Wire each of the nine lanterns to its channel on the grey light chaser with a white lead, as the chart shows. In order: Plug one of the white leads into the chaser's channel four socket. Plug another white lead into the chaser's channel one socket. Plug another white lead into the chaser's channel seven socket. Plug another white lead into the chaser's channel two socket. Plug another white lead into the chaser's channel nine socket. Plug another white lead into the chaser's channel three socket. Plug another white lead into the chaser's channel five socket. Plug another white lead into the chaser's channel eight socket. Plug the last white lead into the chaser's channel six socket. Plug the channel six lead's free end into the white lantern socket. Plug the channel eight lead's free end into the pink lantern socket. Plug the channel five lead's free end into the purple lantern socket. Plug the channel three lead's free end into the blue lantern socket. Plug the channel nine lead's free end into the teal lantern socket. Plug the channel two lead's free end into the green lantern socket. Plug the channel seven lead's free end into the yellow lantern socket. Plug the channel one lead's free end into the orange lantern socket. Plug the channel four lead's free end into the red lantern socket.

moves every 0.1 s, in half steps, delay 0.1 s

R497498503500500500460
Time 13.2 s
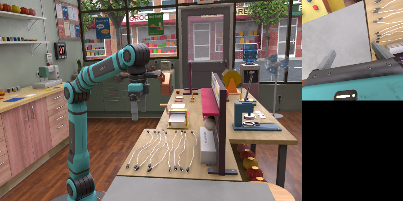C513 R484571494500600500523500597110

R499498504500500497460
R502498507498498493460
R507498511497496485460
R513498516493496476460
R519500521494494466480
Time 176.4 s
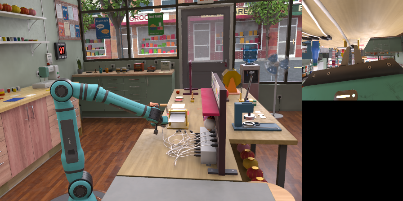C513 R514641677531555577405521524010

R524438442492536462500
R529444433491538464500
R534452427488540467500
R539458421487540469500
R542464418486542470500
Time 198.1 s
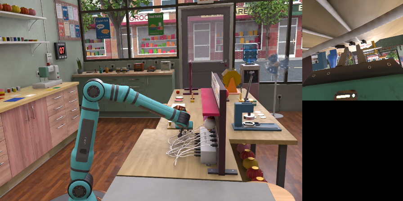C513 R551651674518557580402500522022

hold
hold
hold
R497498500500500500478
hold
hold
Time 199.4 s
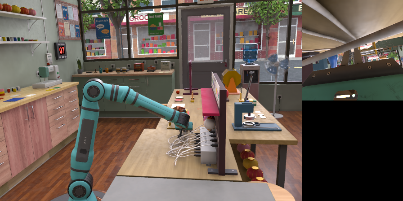C513 R551651674520557580403502523010

R499454489493522471500
R500452484491528467500
R501450477488532464500
R501452470485534465500
R501452464485536465500
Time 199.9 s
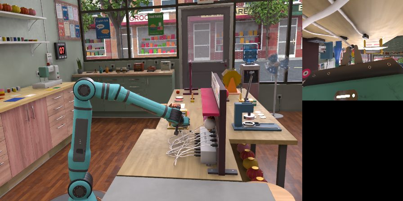C513 R551643672542555572409521537010

R503454458485538467500
R504456454485538467500
R508458449483538470500
R508462447482540472500
R512464445480540473500
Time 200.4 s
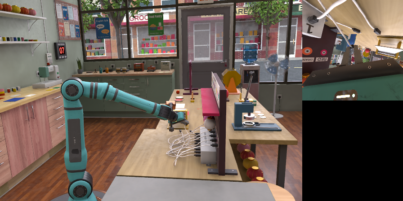C513 R552635664570549552429545554010

R513466443479542475500
R516470443479542478500
R517470441478542479500
R521470442478542482500
R523472444477542484500
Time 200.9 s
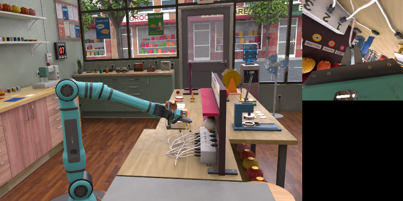C513 R556629653588541523454563563010

R527476445477544487500
R530478447475544490500
R535480448475546492500
R538484451474546494500
R542486455475546495500
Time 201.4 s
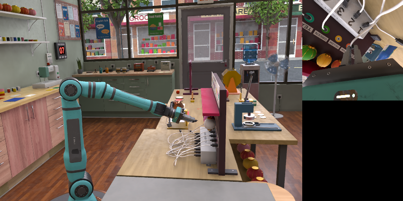C513 R562624642594534489479576561010

R544488459477546497500
R545488464477546499500
R544490472476544501500
R545494477477542502500
R542496480480540502500
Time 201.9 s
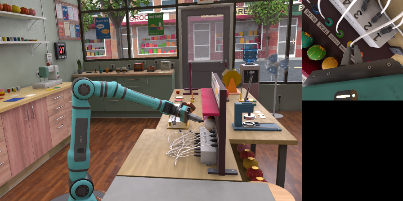C513 R571622634585528456498586551010

R537496484485534503500
R530496489489526501500
R522494492
R515496494
R508496496497502500500
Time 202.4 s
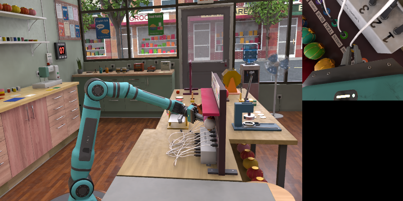C513 R579622631573524435507591541010

hold
hold
hold
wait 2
R501496498
R505496497
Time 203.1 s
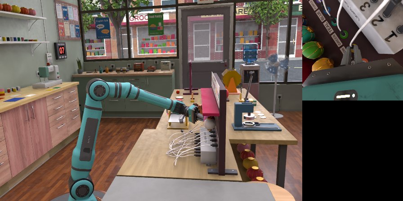C513 R580622631572523435507591540010

R514496496
R521496494
R524496493
R526496493
R526496493
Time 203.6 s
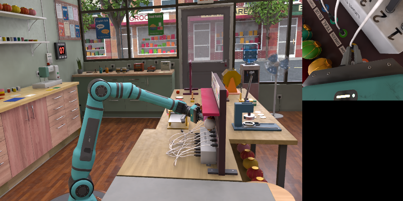C513 R583622630571523434507591540010

R524496493
R519496495
hold
hold
R507496495
R497496497
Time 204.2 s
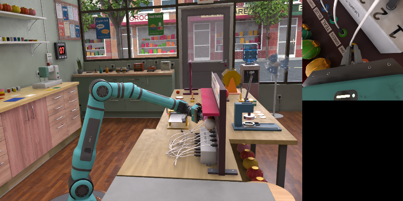C513 R584622630570524433507591540010

R495496496
hold
R497496497
hold
hold
R497496497500500500512
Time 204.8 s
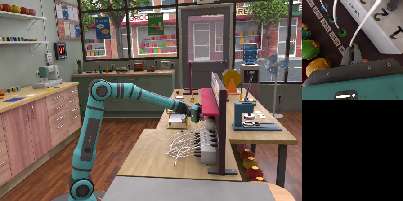C513 R584622630572523434507591540010

hold
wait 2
R497496500
R493496502
R488494508503496500500
R480492515503492500500
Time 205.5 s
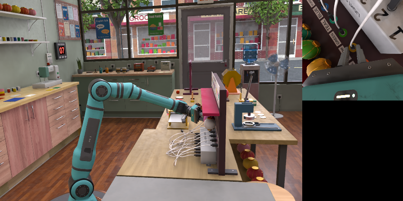C513 R584622630572523434507591540022

R473490520504484498500
R469490521507476498500
R467492522510466498500
R465492523514460499500
R463494524516456500500
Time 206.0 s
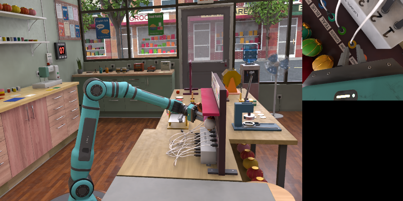C513 R579621634579524444503590544022

R461496525517454501500
R460498527517452501500
R459502528519452502500
R458504533517452504500
R456506534518454507500
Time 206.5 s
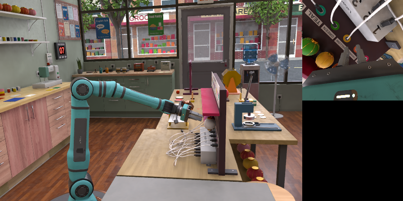C513 R572620639592529475487585552022

R456508534516454508500
R458510535517454511500
R459512534517454514500
R461514535517454514500
R462514536516454516500
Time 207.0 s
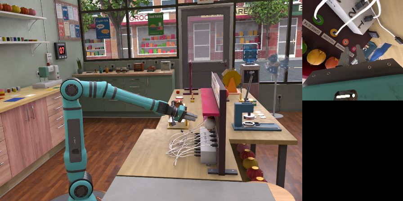C513 R564623647593536509465577554022

R462518536516454518500
R464522535515456520500
R465524533514456524500
R466524535514456524500
R469524534512458526500
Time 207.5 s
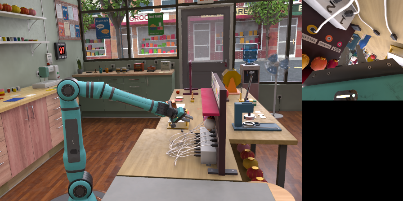C513 R557627654580544540441566547022

R472524534511458527500
R475524534508458528500
R476524532508458528500
R476526532509460530500
R479524532509460530500
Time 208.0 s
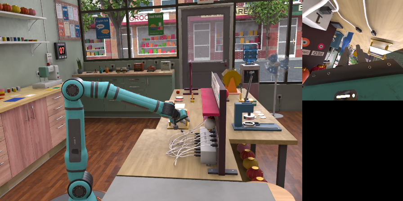C513 R551632661556553564418549530022

R480524530507460532500
R483524530505460532500
R484526529505460532500
R487524528505460532500
R488524527503462534500
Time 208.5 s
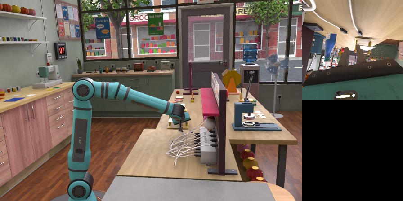C513 R547637667524558578405529507022

R490524525502462533500
R490522525502464533500
R491518524501468527500
R492516525502474523500
R492512522500482516500
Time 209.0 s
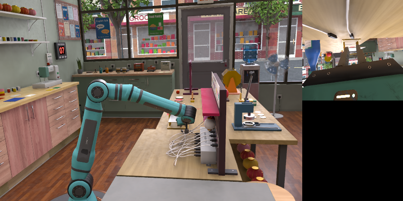C513 R546643673490558581402507483022

R495508519500488510500
R496504515
hold
hold
hold
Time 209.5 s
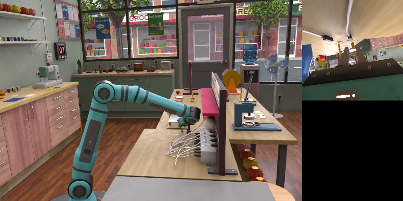C513 R545645677479558579403500474022

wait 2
R498504499
R498512499500502500500
R498524499
R500532500503504500500
R500532500
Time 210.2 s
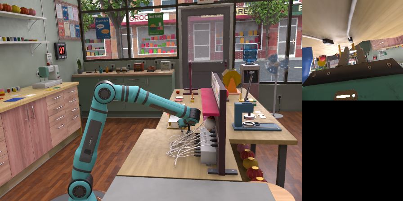C513 R545648677479558579403500475022

R498526499
R498516499500502500500
hold
hold
hold
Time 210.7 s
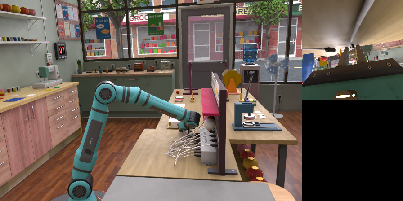C513 R545652677481558579403500476022

hold
R498496499501500498478
hold
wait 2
R497494500
R497490500
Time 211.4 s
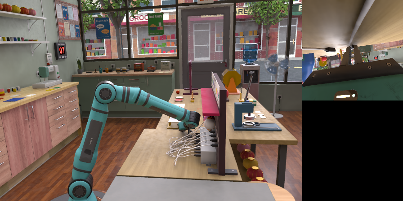C513 R545652677481558579403500477010

R498484499501504496500
R497476497502508491500
R498470496503516484500
R498466496502524478500
R499464494502532473500
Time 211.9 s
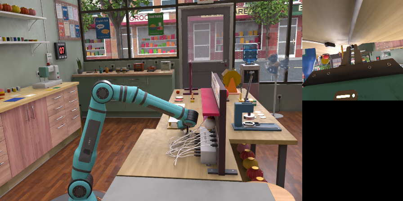C513 R545649677488558581402506482010

R502460491501536470500
R503460487501540470500
R506460484500540469500
R508458481499542470500
R508458478499542470500
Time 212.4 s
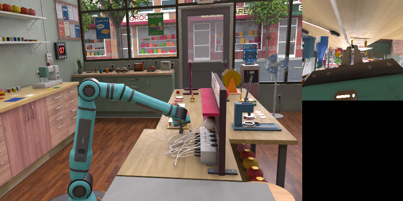C513 R546642675520556580404525507010

R509458474497544472500
R513460469497544472500
R515462469498546475500
R518464466498546475500
R519464464496546476500
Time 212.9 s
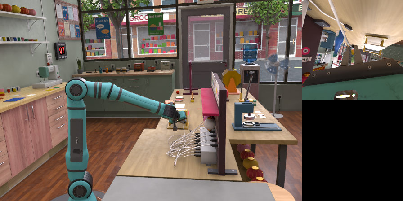C513 R549634670553550568416543534010

R520468462495546478500
R525468461494548479500
R526472462492548481500
R530472460491548482500
R532474461491548485500
